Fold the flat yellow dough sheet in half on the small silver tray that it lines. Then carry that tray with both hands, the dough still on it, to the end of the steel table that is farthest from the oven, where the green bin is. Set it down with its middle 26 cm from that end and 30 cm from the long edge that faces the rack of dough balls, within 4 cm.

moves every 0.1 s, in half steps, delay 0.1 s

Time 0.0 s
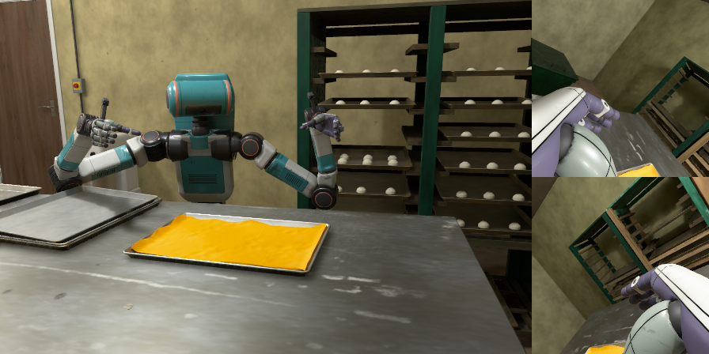C513 R400539568594518471473485405093t515490622i521603619m504605623r487605619l472601598e316589648 L543542605448519417415502553093t515510622i521397619m504395623r487394619l472399598e557615672

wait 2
Li501500500r500508502l500502501
Li502500500m501500500r500536501l501519507
Lm502500500r501558485l504543503
Li502500500r503562465l509561482
Lr504541461l509550468
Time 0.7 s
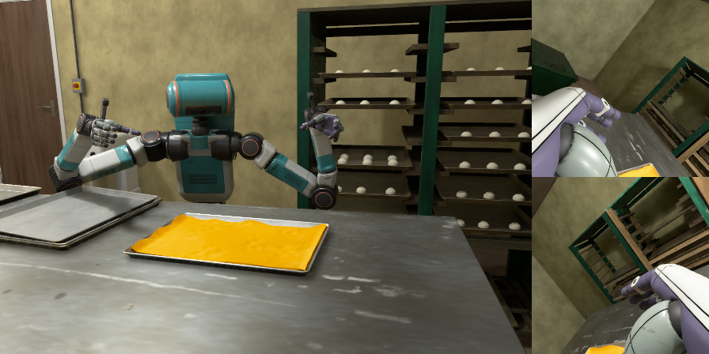C513 R400539568594518471473485405093t515490622i521603619m504605623r487605619l472601598e316589648 L543542605448519417415502553093t515510622i523397619m505395623r487427621l473417605e557615672

Lr503518471l507528470
R500500500 Lr501503488l503508483
Lr500501495l502502494
Lr500501497
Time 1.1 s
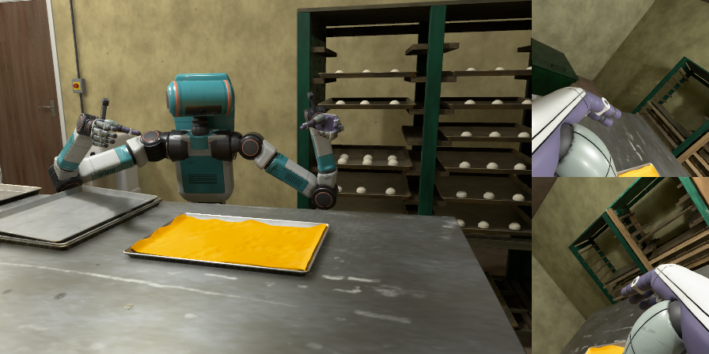C513 R400539568594518471473485405093t515490622i521603619m504605623r487605619l472601598e316589648 L543542605448519416415502553093t515510622i524397619m506395623r491468581l481467574e557615672

R499498502i501500500r500493502l500498501 L499498502r500501497l501500498
Ri502500500m501500500r500464501l501481507
Rm502500500r501441485l504457503
Ri502500500m502500500r503438464l509439482
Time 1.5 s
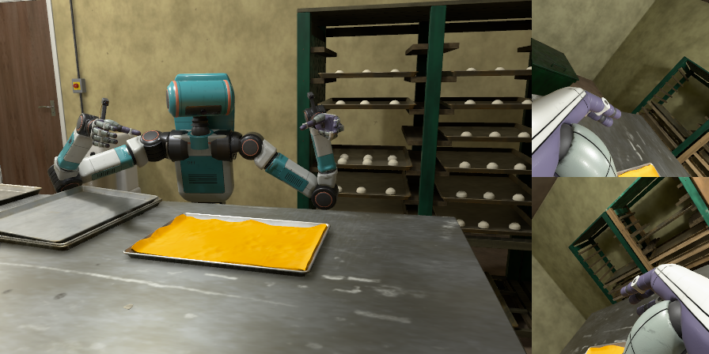C513 R400539568594518471473485405093t515490622i523603619m504605623r487585623l472592603e316589649 L543542605448519417415502553093t515510622i524397619m506395623r491468579l482468571e557615672

Rr505459461l509450468
Rr503483471
Rr501497489l503492483
Rr500499495l502498494
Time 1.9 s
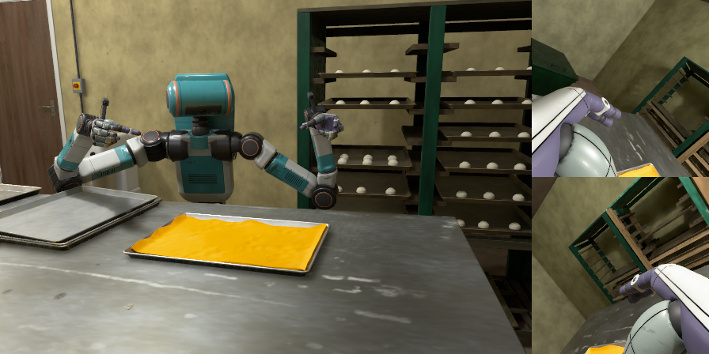C513 R400538568594518471473485405093t515490622i524603619m506605623r491532582l481534575e316589649 L543542605448519416415502553093t515510622i524397619m506395623r491468578l482467570e557615672

Rr500499497e491486508
Rr500499497l501500498e481464519
Re477452524
Re477452526
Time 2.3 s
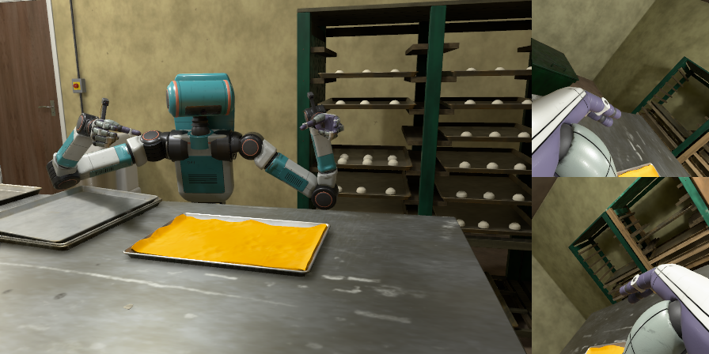C513 R400538568594518471473485405093t515490622i524603619m506605623r491532579l482533571e314585650 L543542605448519416415502553093t515510622i524397619m506395623r491468578l482467570e557615672

R500500500e482454522
Re486458518
Re488458517
Re490458518
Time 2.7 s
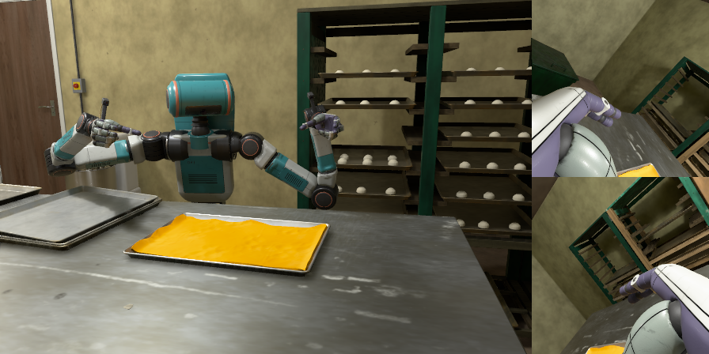C513 R400539568594518471473485405093t515490622i524603619m506605623r491532579l482533570e310575655 L543542605448519416415502553093t515510622i524397619m506395623r491468578l482467570e557615672

Re493460517
hold
hold
hold
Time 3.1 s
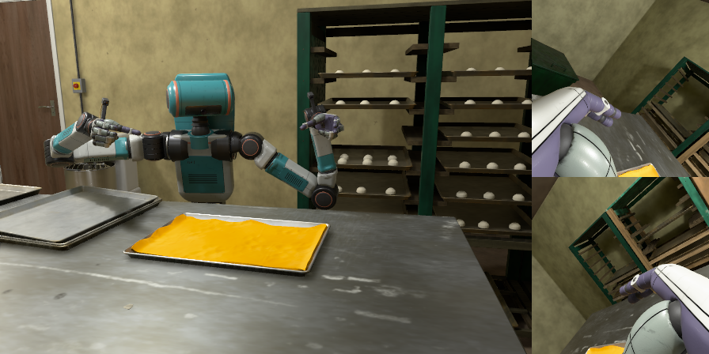C513 R400538568594518471473485405093t515490622i524603619m506605623r491532579l482533570e308567659 L543542605448519416415502553093t515510622i524397619m506395623r491468578l482467570e557615672

hold
hold
Le506494527
Le513488550
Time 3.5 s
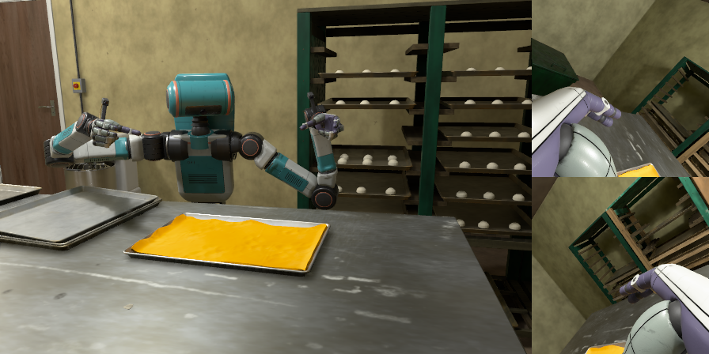C513 R400539568594518471473485405093t515490622i524603619m506605623r491532579l482533570e308568658 L543542605448518416415502553093t515510622i524397619m506395623r491468578l482467570e557615672

Le513484557
Le512484554
Le510482554
Le508480553
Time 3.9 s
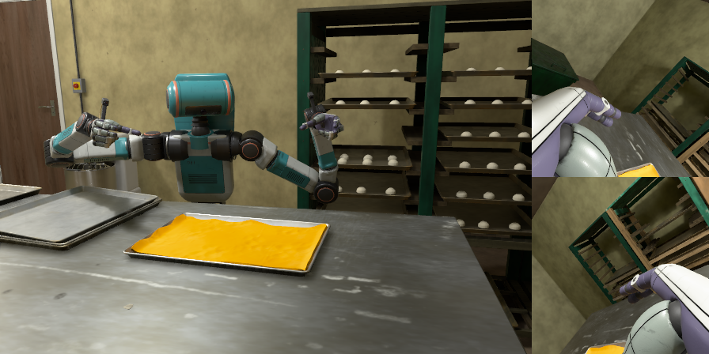C513 R400539568594518471473485405093t515490622i524603619m506605623r491532579l482533570e308568658 L543542605448519417415502553093t515510622i524397619m506395623r491468578l482467570e560612684

Le507478551
Le505476550
Le505474550
Le503472549
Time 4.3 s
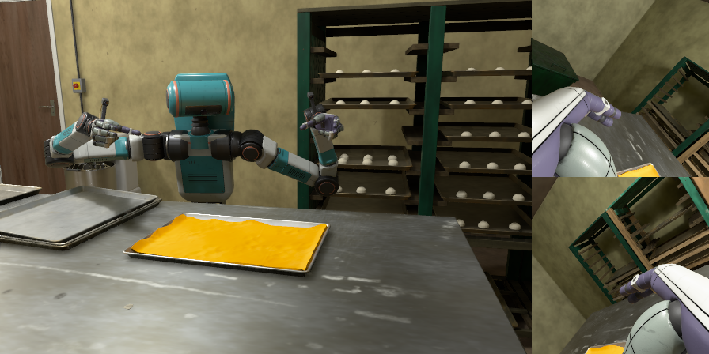C513 R400538568594518471473485405093t515490622i524603619m506605623r491532579l482533570e308568658 L543542605448519417415502553093t515510622i524397619m506395623r491468578l482467570e562607695

Le502470547
Le501470549
Le500468546
Le499466544
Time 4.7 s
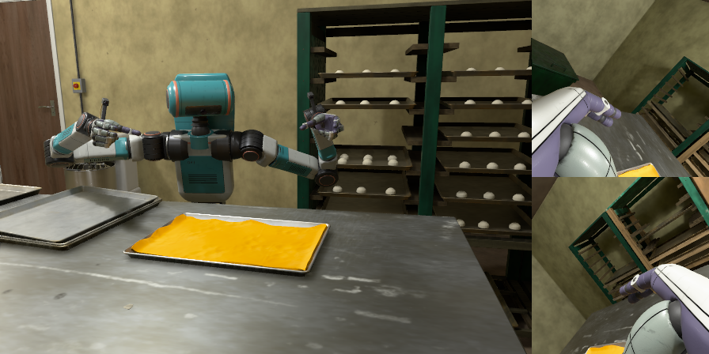C513 R400539568594518471473485405093t515490622i524603619m506605623r491532579l482533570e308568658 L543542605448519417415502553093t515510622i524397619m506395623r491468578l482467570e562600706

Le497466541
hold
hold
hold
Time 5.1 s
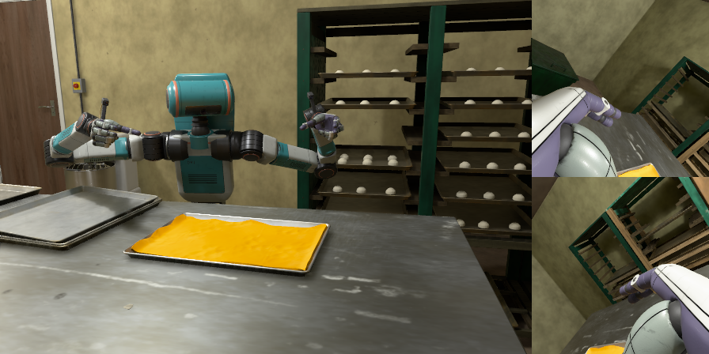C513 R400538568594518471473485405093t515490622i524603619m506605623r491532579l482533570e308568658 L543542605448519417415502553093t515510622i524397619m506395623r491468578l482467570e562594713

L500500500
L499500502
Rt500501500 Lt500499500
R501500503503500499500 L501500498501502498500
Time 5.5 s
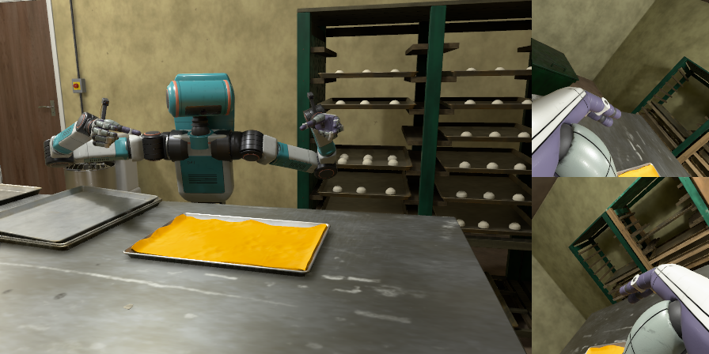C513 R400538568594518471473485405093t515490622i524603619m506605623r491532579l482533570e308568658 L543542605448519416415502553093t515510622i524397619m506395623r491468578l482467570e562594713

R502500501506498496500 L498502493501502496500
R506498502509496490500m500499500 L497504489504504493500m500501500
R510498503513494485500i500499500 L497506484506508489500i500501500
R515496507519494479500t500505501i500498501m500498501r500499498 L496510480507508485500t500495501i500502501m500502501r500501499
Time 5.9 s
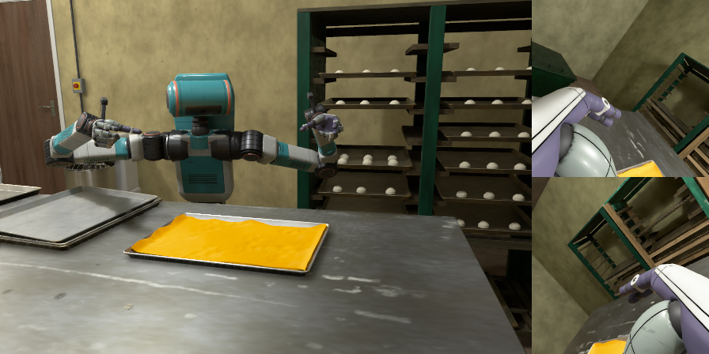C513 R401538568595514474475491404093t515491622i524603619m506605623r491532579l482533570e309568658 L542543603447523418417504555093t515509622i524397619m506395623r491468578l482467570e562593713

R517496507527492475500t500501500i500499500m500499500r500500499e502494494 L495512475507508483500t500499500i500501500m500501500
R522496509533490471500t500503500m500498500 L493510475507510483500t500497500m500502500
R527494509538488468500t500507501i500498501m500496500r500499497l501499498 L493510475507510485500t500493501i500502501m500504500r500501497l501501498
R530494510543486464500t500499500i499500500m500501500r500499500l500500501 L493512477507510485500t500501500i499500500m500499500r500500499l500500501
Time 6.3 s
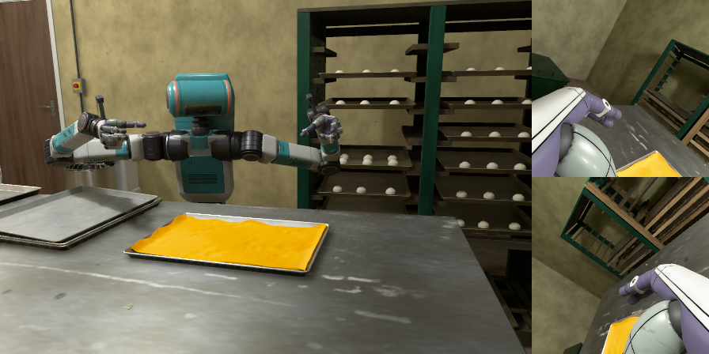C513 R405537570598499482482517403093t515494622i524602620m506603623r491532578l482533570e309567656 L541546598444533424422511562093t515506622i524398620m506398623r491469578l482468570e565589709

R534492513549484459500t500498500i500499501m501500500l500500501 L495512477509510484500t500502500i500501501m501500500r500499500e511476487
R537492514553484458500t500496499m500501500r500500501 L495510477509510484500t500504499m500499500r500499501
R537492514557484462500t500499499 L493510475507510483500t500501499
R537492514557484462500t500502500i500498500m500499500r500500499l501500500 L493512475507510483500t500498500i500502500m500501500r500501499l501500500e510488470
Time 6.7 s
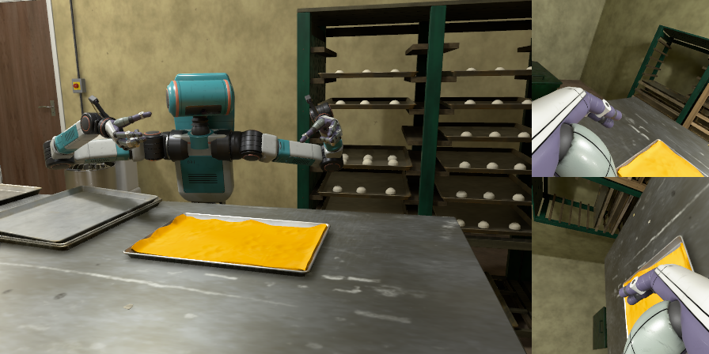C513 R413535573596474488505555417093t515493622i524601620m506602623r491531578l481532570e312568651 L540549593443545431429515568093t515507622i524399620m506398623r491468578l481468571e567585705

R536490514558484462500t500508501i500496501m500496500r500499497l501500498 L495512475507508483500t500491501i500504501m500504500r500501496l501500497e509496465
R536488514560482465500t500501500i500501500m500501500r500500499l501500500 L493510477507508483500t500499500i500499500m500499500r500501500l501500500e509494465
R537488514559482467500t500505501i500498501m500496500r500500499 L493510477507510485500t500495501i500502501m500504500r500500499l501500500e507482471
R537490514559484467500t500497500i500501500m500501500r500501501 L493510475507510485500t500504499i500499500m500500499r500500501l500500502
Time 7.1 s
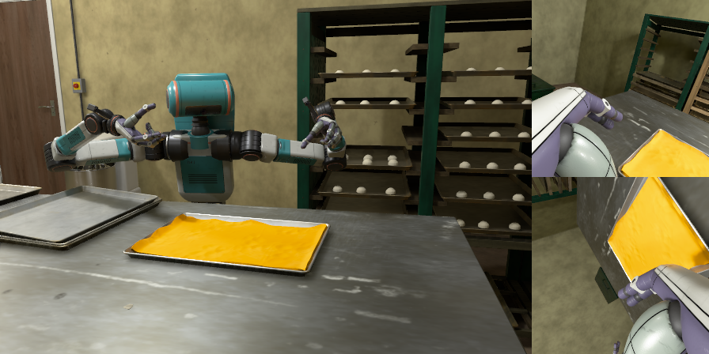C513 R421532576587454483533581452088t515498623i524599620m506601623r492531577l482532569e315568645 L538552587445556438436520574087t515502623i524401620m506399623r491469577l482468569e569583698

R537488516560484469500i500501500 L493510475507510483500t500502500i500499500
R535490515562482472500t500497499i500501500m500501500e519494475 L491512476507510483500t500503499i500499500m500499500
R535490515564482472500m500499500 L493512477507510483500i500501500m500500501
R535486515563484474500t500501500i500498501m500499500r500500499 L493510477509510484500m500501500
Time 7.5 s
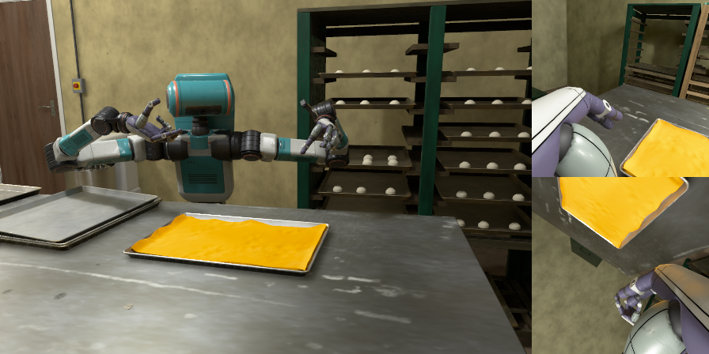C513 R429529579578446469556583498090t515496622i524600620m506601623r492532578l482532570e319568640 L537556582448566446445523580089t515504622i524400620m506400623r491469578l481468570e571578692

R534484511563484474500t500508501i500494501m500495500r500499496l501500498 L493510475509508484500t500499500
R533484509563484474500t500501500i500499500m500501500r499500500l500500501 L493512475507508483500t500496501i500499500m500501500
R533484509565486475500t500505500i500499500m500499500r500500499l501500500 L493512477507510485500t500492501i500503501m500504500r500500499l501500499
R533486509564486477500t500498499i500502500r500500501l500501502 L493512477507510485500t500495501i500503501m500503501l501500500
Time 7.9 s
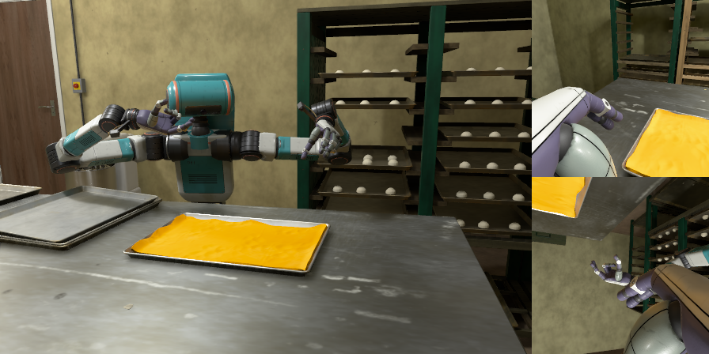C513 R436526580572450452569559542083t515499623i524596621m506599623r491531577l482532569e323568634 L535559576453575454454523586086t515502622i524401621m506401623r491469578l481468570e572574686

R532486506566486477500 L493510477507510483500t500500499i500498500m500501500r499500500
R528488490569492476500t500497500 L492512474507510483500t500504499i500499500m500499500r500500501l500499501
R524490472569504476500t500499500i500501500 L492512474507510483500t500503499
R514490444572520471500i500499500m500499500 L493512477507510483500i500502501
